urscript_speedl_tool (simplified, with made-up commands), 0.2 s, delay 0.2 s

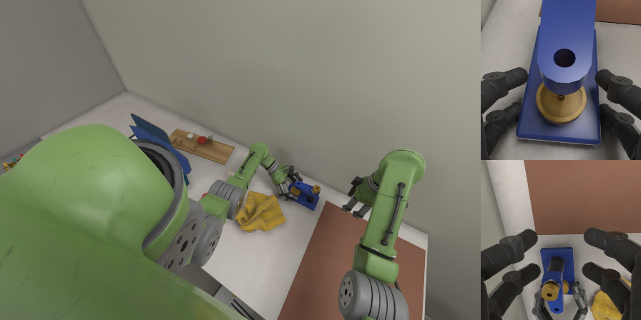R 392 612 295, 5 99 11, -59 11 -80, 41, tips 18 -28 146, 18 29 147, -18 29 147, -18 -29 147. L 249 769 431, 69 62 -37, -47 0 -88, 59, tips 18 38 147, 18 -37 146, -18 -44 147, -18 43 147. Base. Head 39 51. Camera 1657, 0 78 62, 100 0 0

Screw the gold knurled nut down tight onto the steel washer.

right: speedl(in_tool([-0.109, -0.032, 0.007, -0.12, -0.01, -0.72]), a=5)
right: rq_move(172)
right: set_thumb([0.000, 0.000, 0.000])
right: set_index([0.000, 0.000, 0.000])
right: set_middle([0.000, 0.000, 0.000])
right: set_ring([0.000, 0.000, 0.000])
left: speedl(in_tool([0.000, 0.000, 0.000, 0.00, 0.00, 0.00]), a=5)
left: rq_move(135)
left: set_thumb([0.000, 0.000, 0.000])
left: set_index([0.000, 0.000, 0.000])
left: set_middle([0.000, 0.000, 0.000])
left: set_ring([0.000, 0.000, 0.000])
set_base([0.000, 0.000, 0.00])
set_head([0.00, 0.00])
